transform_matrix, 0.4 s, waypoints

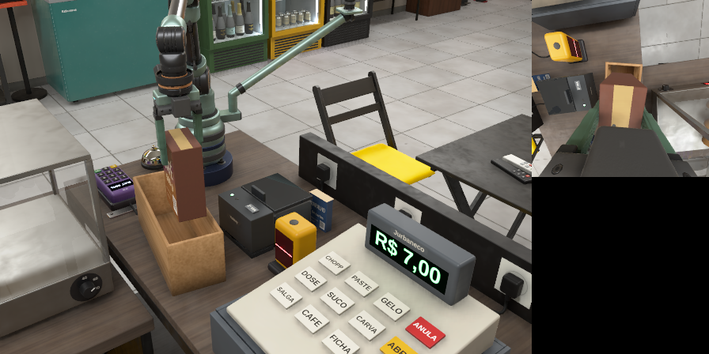R 414 -139 281, 0 0 -100, 3 -100 0, 59. Camera 1399 -333 791, -81 31 -49, 36 93 -1
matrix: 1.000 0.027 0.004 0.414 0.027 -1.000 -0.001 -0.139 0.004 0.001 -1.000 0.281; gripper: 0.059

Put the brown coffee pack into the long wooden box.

matrix: 0.999 0.051 -0.003 0.408 0.051 -0.999 -0.002 -0.145 -0.003 0.002 -1.000 0.184; gripper: 0.049
